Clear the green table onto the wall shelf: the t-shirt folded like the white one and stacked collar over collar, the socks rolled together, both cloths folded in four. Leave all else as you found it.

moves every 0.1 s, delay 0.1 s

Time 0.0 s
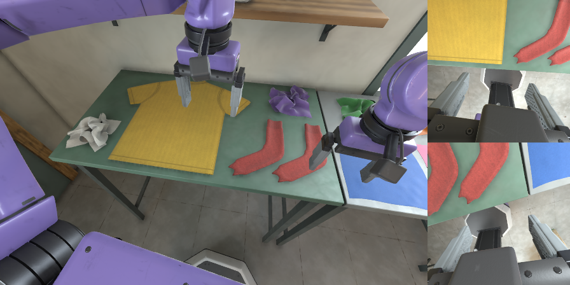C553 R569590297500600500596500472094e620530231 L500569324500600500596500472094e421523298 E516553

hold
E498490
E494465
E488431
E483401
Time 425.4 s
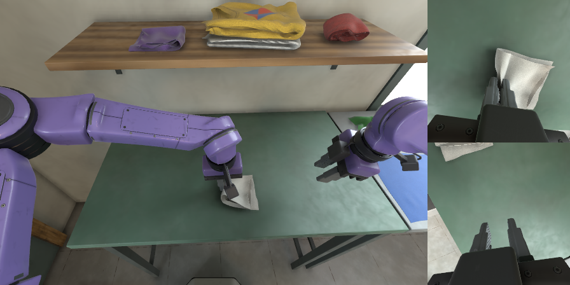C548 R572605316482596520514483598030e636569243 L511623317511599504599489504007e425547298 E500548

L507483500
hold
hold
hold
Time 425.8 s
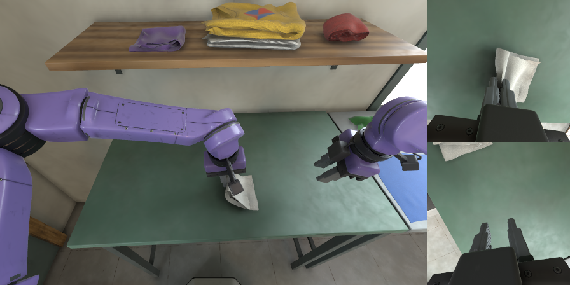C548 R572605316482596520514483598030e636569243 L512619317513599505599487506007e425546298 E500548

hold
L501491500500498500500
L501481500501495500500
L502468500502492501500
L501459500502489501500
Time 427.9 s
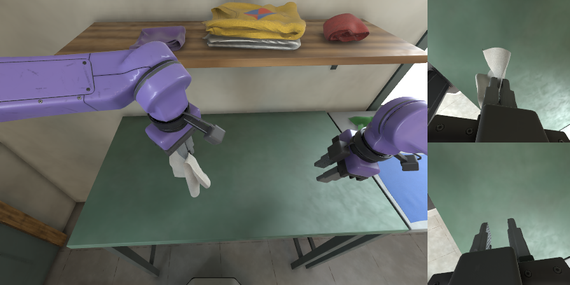C549 R572605316482596520514483598030e636570243 L484587318505598520562481576007e402533278 E500548

L462488502502479497500
L462489502503479496500
L461489502503478497500
L460489502503478497500
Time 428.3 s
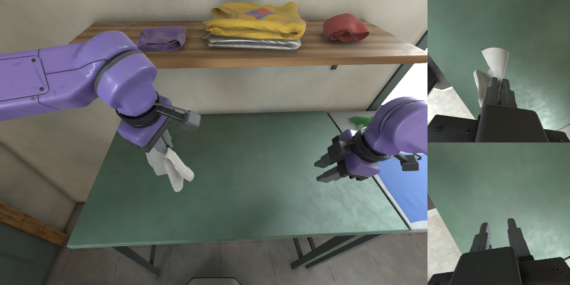C548 R572605316482596520514483598030e636570243 L472583319504597524543477587007e394534270 E500548

L460490501502478497500
L460490502503479496500
L460492501503480496500
L462492502503480497500
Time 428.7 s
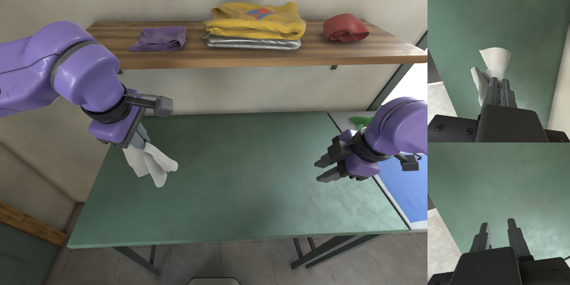C548 R572605316482596520514483598030e636570243 L458580319502596528517472594006e384539261 E500548

L467494501502483498500
L474495501501486498500
L483497501
hold
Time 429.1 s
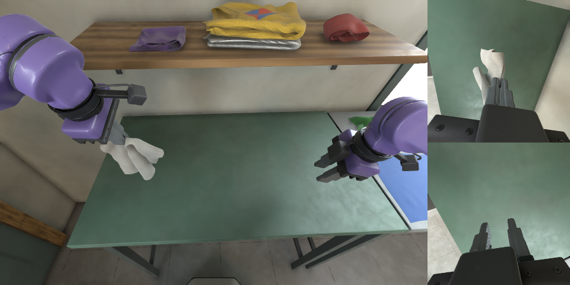C548 R572605316482596520514483598030e636570244 L448578319500595530499470595002e380543256 E500548

L496499500
hold
hold
hold
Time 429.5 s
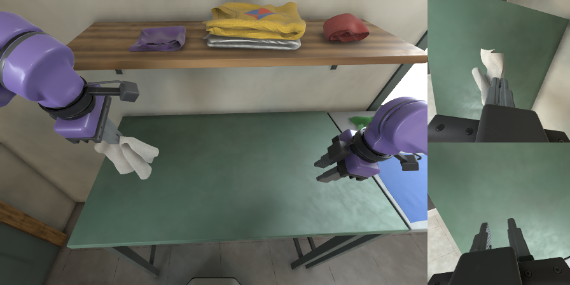C548 R572605316482596520514483598030e636570243 L447577320499595531497469595002e380543256 E500548

hold
R500498500 L500498500
R500495500e500496500 L500495500e500494500
R500489500e500490500 L500489500e500488500
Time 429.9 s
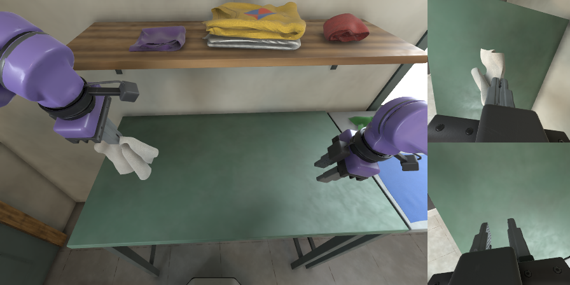C548 R572605316482596520514483598030e636569244 L447577319499595531497469595002e380543256 E500548

R500483500e500483500 L500482500e500481500
R500476500e500476500 L500476500e500476500
R500470500e500472500 L500470500e501472500
R500466500e500470500 L500466500e501470500
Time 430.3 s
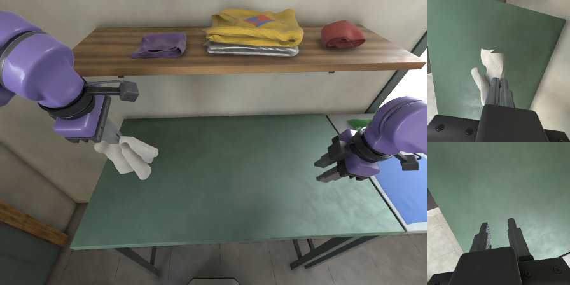C549 R572605316482596520514483598030e636569244 L447577320499595531497469595002e380541256 E500548

R500467500e500470500 L500467500e501470500
R500469500e500471500 L500469500e500470500
R500469500e500470500 L500469500e500470500
R500469500e500470500 L500469500e500470500
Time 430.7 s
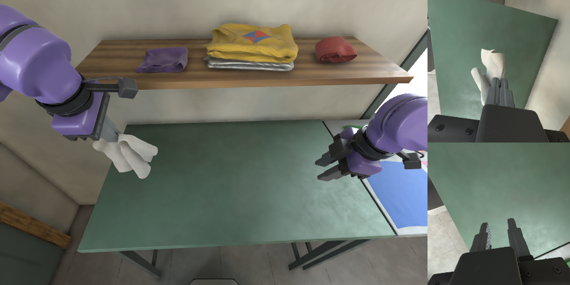C548 R572604316482596520514483598030e636568244 L447576320499595530497470595002e380541256 E500548

R500470500e500470499 L500471500e500471500
R500472500e500472499 L500473500e500472500
R500472500e500472500 L500472500e500472500
R500473500e500472500 L500472500e500472500
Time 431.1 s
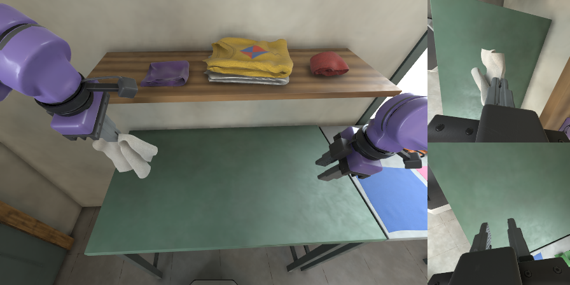C548 R572603316482596520514483598030e636568244 L447576320499595531497469595002e380541256 E500548

R500471500e500472500 L500471500e500471500
R499472500e500472499 L500472500e500471500
R499471499e500472500 L500471500e500471500
R500472500e500472499 L500472499e500472500
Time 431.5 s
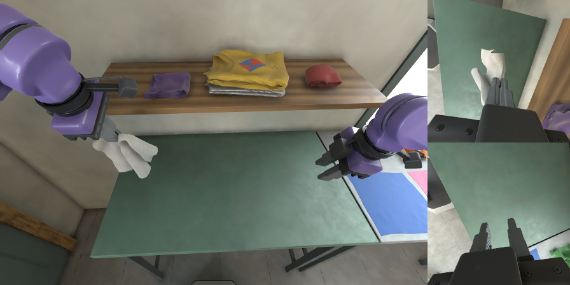C548 R572603316482596520514483598030e636568244 L447576320499595531497469595002e380541256 E500548

R500472500e500472499 L500472500e500472500
R500472500e500472499 L500472500e500472500
R500473500e500472499 L500473500e500472500
R500472500e500472499 L500472500e500472500
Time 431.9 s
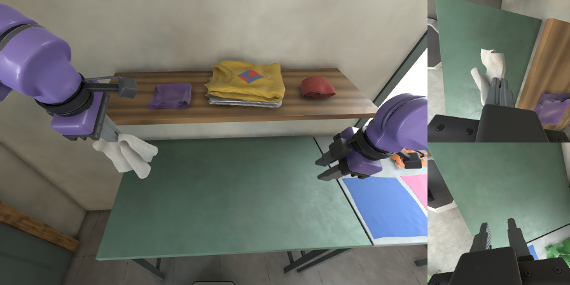C548 R572603316482596520514483598030e636568244 L447576320499595531497469595002e380541256 E500548

R500472500e500473500 L500473500e500472500
R500472500e500473500 L500472500e500472500
R500472500e500472500 L500472500e500472500
R500474500e500473499 L500473500e499473500
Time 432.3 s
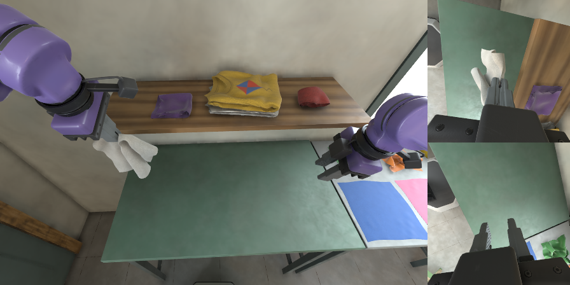C548 R572603316482596520514483598030e636568244 L447576320499595531497469595002e380541256 E500548

R500477500e500474499 L500477500e499474500
R500483500e500479498 L500483499e498479500
hold
R500495500
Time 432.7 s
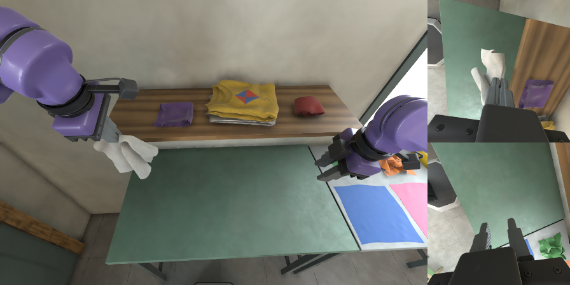C548 R572605316482596520514483598030e636569244 L447577320499595531497469595002e380542256 E500548

L500498500
hold
hold
hold
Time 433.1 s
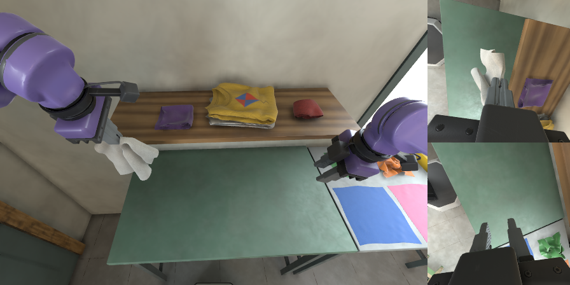C549 R572605316482596520514483598030e636570244 L447578319499595530497470595002e380543256 E500548

hold
hold
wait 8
L497501503
L493503506
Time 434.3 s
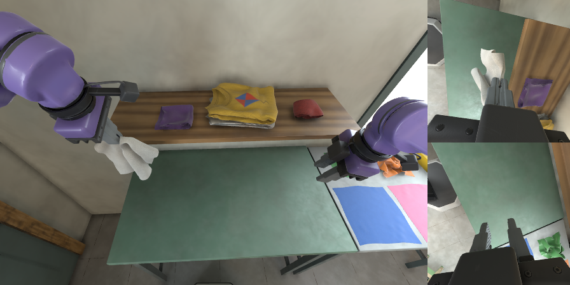C548 R572605316482596520514483598030e636570244 L447578319499595531497469595002e380543256 E500548

L488505511
L485506514499499500500
L483507518
L482508520
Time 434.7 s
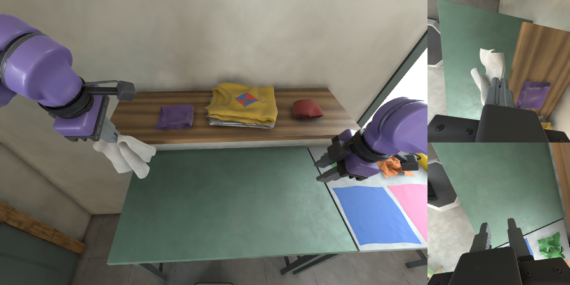C548 R572605316482596520514483598030e636570244 L443579323499595530497470595002e379544256 E500548

L483509522499500500500
L485509523499500500500
L488509523498500500500
L491509524498500501500
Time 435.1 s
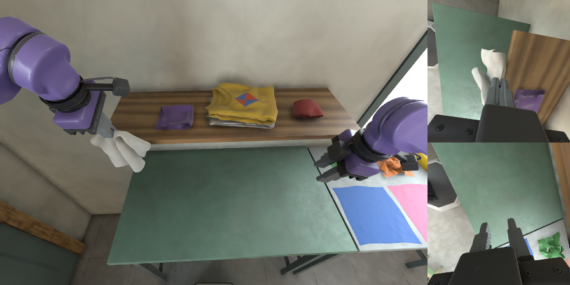C548 R572605316482596520514483598030e636570244 L438582329499596529496471596002e379545257 E500548

L494509525497500500500
L495509526497500500500
L496509527496500500500
L496508528496500500500
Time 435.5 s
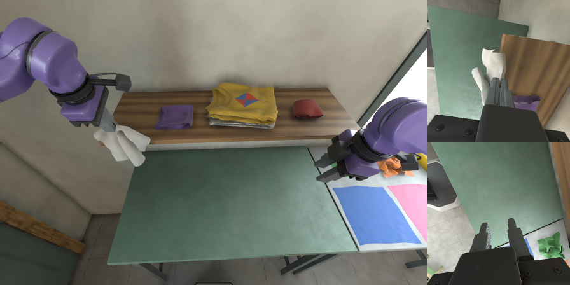C548 R572605316482596520514483598030e636570244 L436585337499597525496475597002e382544262 E500548

L497508528496500500500
L497508528496500500500
L498508528496500500500
L498507528496500500500
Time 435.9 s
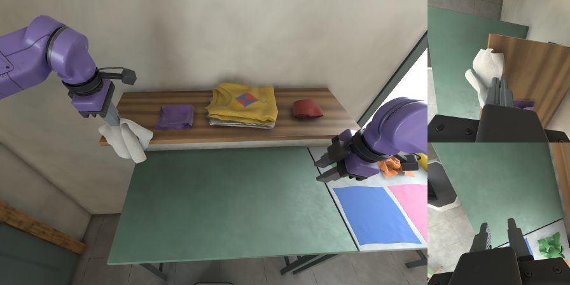C548 R572605316482596520514483598030e636570244 L435587346499598520496480598002e386542268 E500548

L499506528496500500500
L499506528496500500500
L500506528496500500500
L500506529496500500500
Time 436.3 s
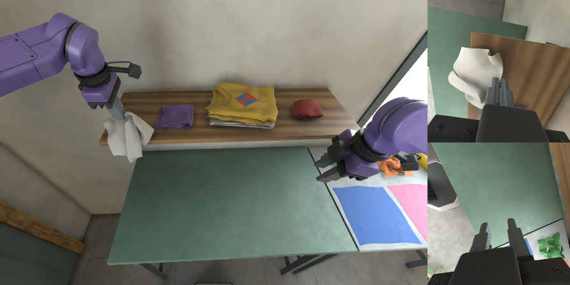C548 R572605316482596520514483598030e636570244 L434589355499599515496485599002e392541275 E500548

L500506529496500500500
L500506529496500500500
L499506528496500500500
L499507528496500500500
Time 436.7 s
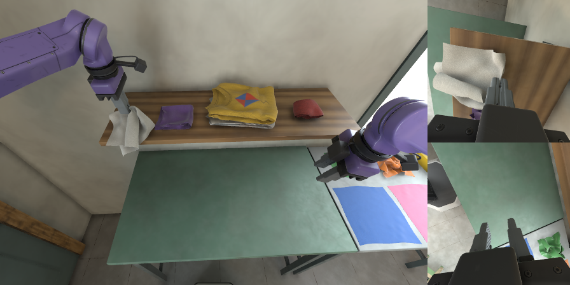C548 R572605316482596520514483598030e636570244 L434591364499599510497490599002e400542283 E500548

L499508527496500500500
L499508527496500500500
L499508527497500500500
L500508525497500500500
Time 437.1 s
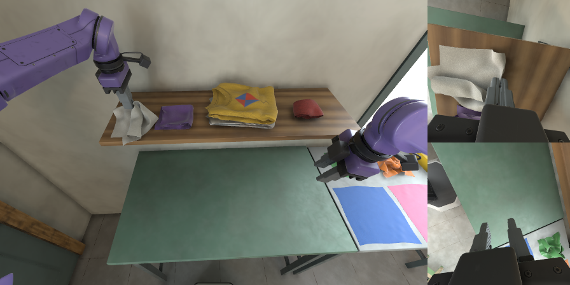C548 R572605316482596520514483598030e636570244 L434594372499600505496495600002e409544291 E500548

L500507522497500500500
L500506517
hold
L500502505
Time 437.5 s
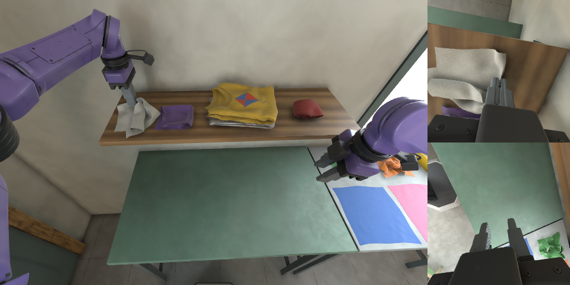C549 R572605316482596520514483598030e636570244 L434596379500600502496498600002e417548296 E500548

hold
hold
hold
hold
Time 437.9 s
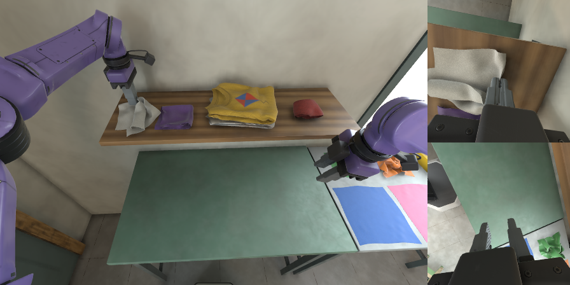C548 R572605316482596520514483598030e636570244 L434596380500600502496498600002e418548296 E500548

L500500501500500500520
hold
L500499501
L500497500
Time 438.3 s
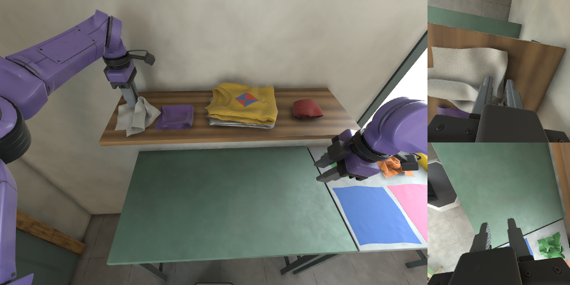C548 R572605316482596520514483598030e636570244 L434596380500600502496498600022e418548297 E500548

L500488499501500500500
L499479498503500500500
L499474495504500499500
L498475492504500499505
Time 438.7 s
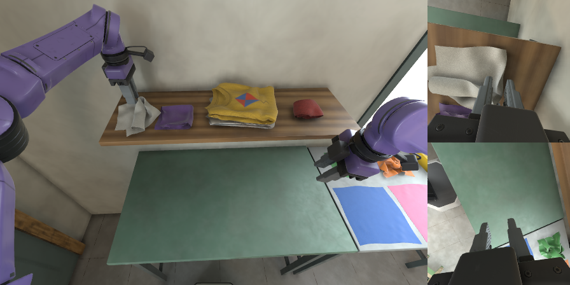C549 R572605316482596520514483598030e636570243 L434592379500600504496496600022e417546295 E500548

L496479483504501498500
L494485474503501497508
L494490466502501496500
L494494462500500495500
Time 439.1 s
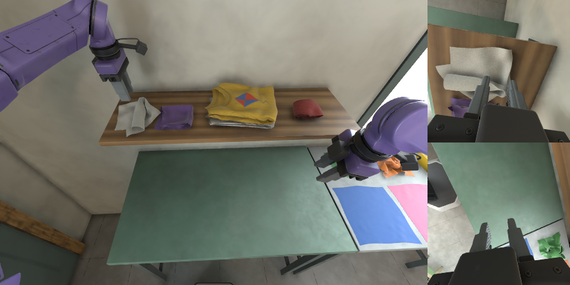C549 R572605316482596520514483598030e636570244 L432586373502600508497492600030e408542288 E500548

L494501462498500495500
L495508464496500496504
L497515468494500496500
L498519473494500497500
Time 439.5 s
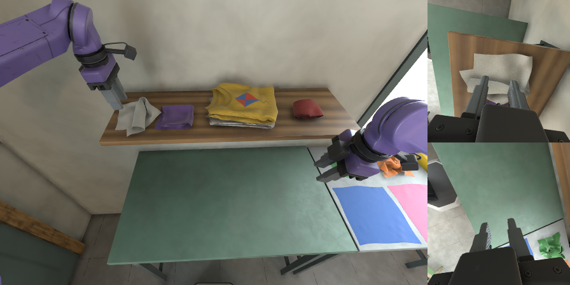C548 R572605316482596520514483598030e636570244 L431587362507600506497494600034e397542281 E500548

L498516482
hold
L500504495
hold
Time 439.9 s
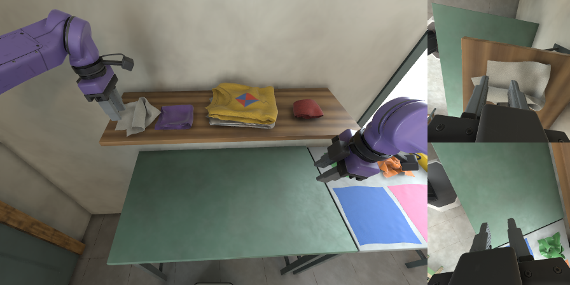C548 R572605316482596520514483598030e636570244 L430591358509600503497497600034e394543279 E500548

hold
L500500500
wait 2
L499500500
L499500500
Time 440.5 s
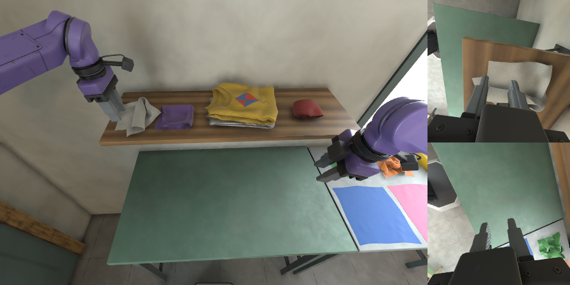C548 R572605316482596520514483598030e636570244 L430591357509600502497498600034e394543278 E500548

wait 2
L499506499
L498511498
L498516497500500501500
L497518496
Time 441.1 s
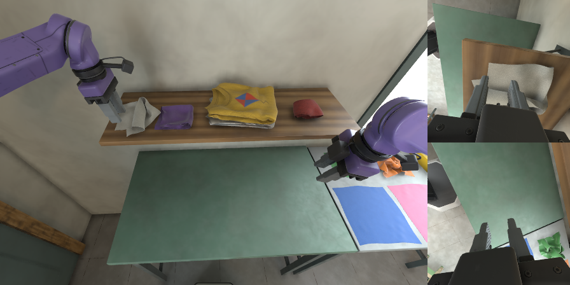C548 R572605316482596520514483598030e636570244 L430594357508600502496498600034e393544278 E500548

L497519496
L497518496500500501500
L498513497
hold
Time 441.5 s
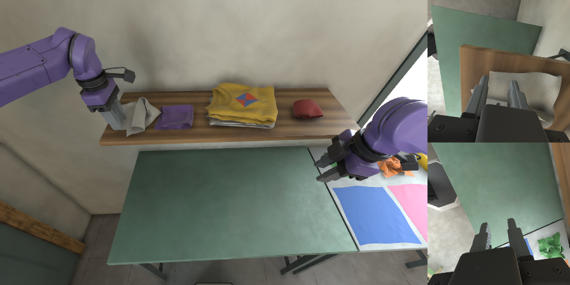C548 R572605316482596520514483598030e636570244 L429599356507600502497498600034e391546278 E500548

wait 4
L500500500
hold
L501502500
L501503500501501500500
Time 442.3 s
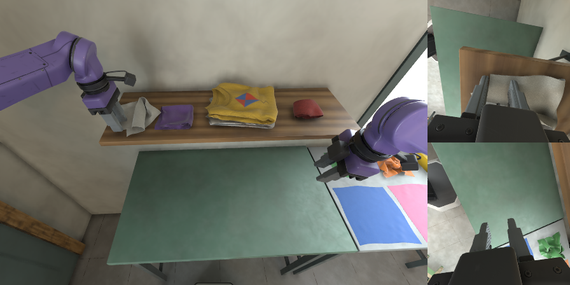C548 R572605316482596520514483598030e636570244 L429600356507600502497498600034e391546277 E500548

L501503500
L500503500
L500503500500500500500
L500503500
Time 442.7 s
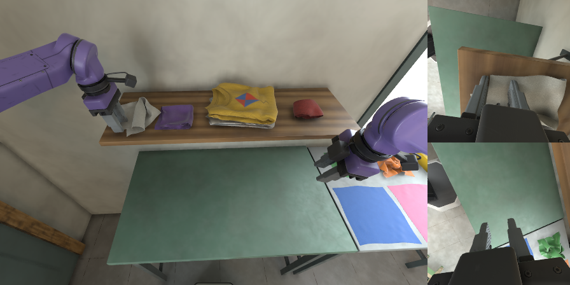C548 R572605316482596520514483598030e636570244 L429601356507600503497497600034e391547277 E500548

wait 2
L500503501500500500492
L500503503
L500503505501499500490
L500502507501499500492
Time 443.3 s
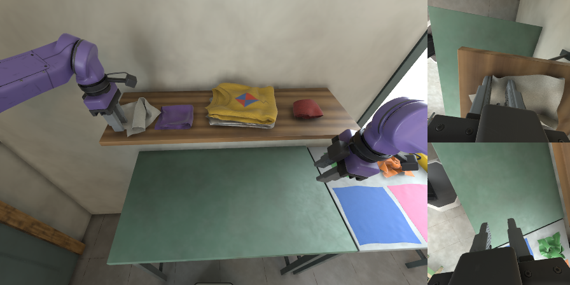C548 R572605316482596520514483598030e636570244 L429601356507600504497497600023e391547278 E500548

L499502507501499500490
L499503506501500500500
L499503506503500500493
L499503508505500500493
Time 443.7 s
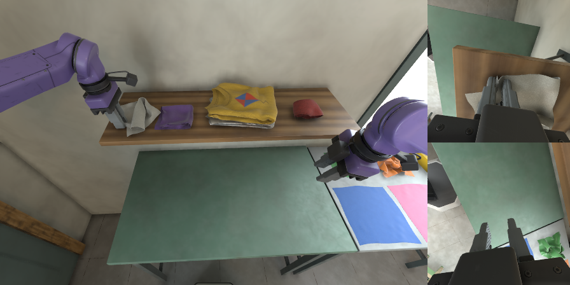C548 R572605316482596520514483598030e636570244 L429601358507600505496495600003e391547279 E500548

L499503508506500500495
hold
hold
hold
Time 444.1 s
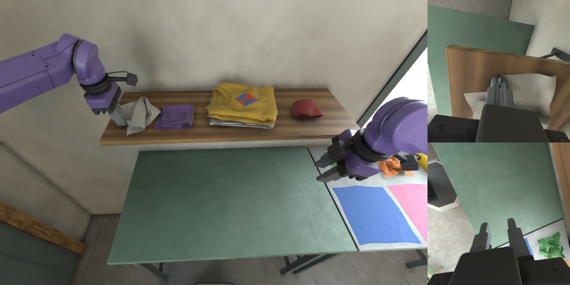C548 R572605316482596520514483598030e636570244 L429601360507599510496490599002e391548278 E500548

hold
L498498502
L497493502
L496486500
L495479497
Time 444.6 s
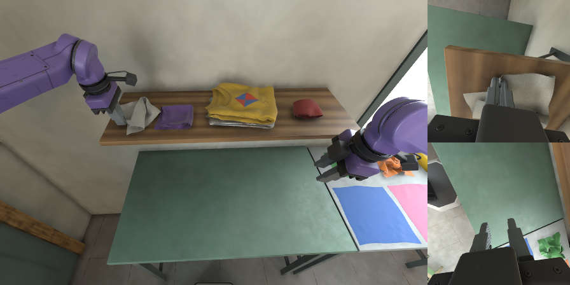C549 R572605316482596520514483598030e636570243 L429600360507599511496490599002e391547277 E500548

L495473494
L495470493501501500500
L494470492502501500500
L494469491503501500500
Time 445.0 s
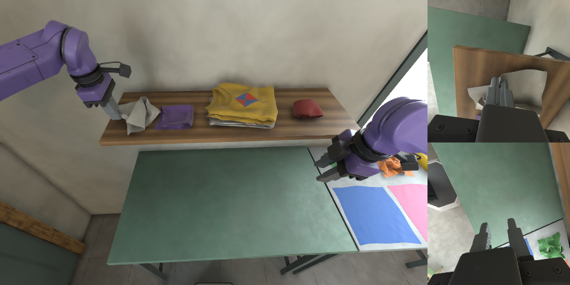C548 R572605316482596520514483598030e636570244 L427593359507599511497489599002e390545276 E500548

L494469488503500501500
L495468485504500501500
L496469482504500500500
L496470481505500500500
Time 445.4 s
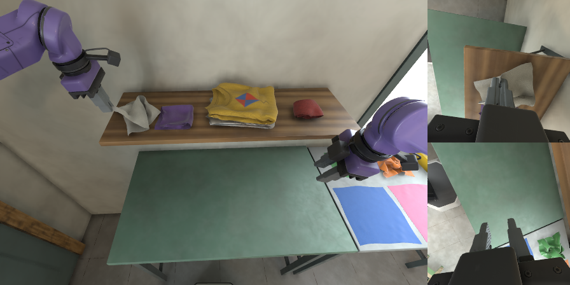C549 R572605316482596520514483598030e636570244 L425582355506599515497485599002e388541270 E500548

L497474480505500500500
L498478479505500500500
L500483477
L502486475
